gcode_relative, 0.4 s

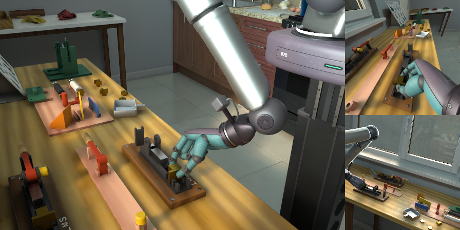R 423 -91 894, 66 -10 -75, -17 -98 -2, 11, tips 15 29 124, 16 65 125, 6 45 63, -10 42 56, -22 42 51. Camera 820 396 1331, -56 -71 -43, -79 62 0

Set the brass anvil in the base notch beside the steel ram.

G91 G1 X-5.3 Y-0.8 Z27.2 A-0.8 B0.7 C0.6 S28.0
M100 (thumb) -1.3 -12.0 0.4
M100 (index) -0.3 13.8 0.2
M100 (middle) 0.0 0.0 6.1
M100 (ring) 1.2 -3.2 3.4
M100 (little) -0.6 -0.3 3.8
